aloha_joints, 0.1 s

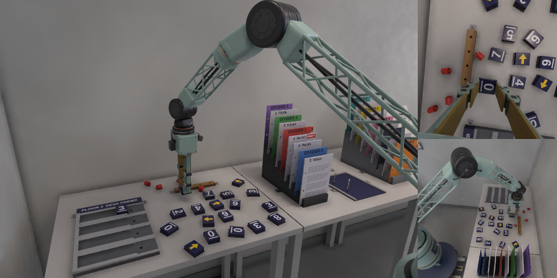R joints -11 48 85 0 47 115, 904 168 72, 0 0 -100, -97 25 0, 49. Torso joints 16. Base. Camera -17 749 639, 75 -58 -31, -61 -79 0
[-0.189, 0.838, 1.480, 0.004, 0.819, 2.010, 0.28, 0.016, 0.000, 0.000, 0.000]

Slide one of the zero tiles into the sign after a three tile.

[-0.219, 0.850, 1.450, -0.005, 0.840, 1.671, 0.22, 0.016, 0.000, 0.000, 0.000]
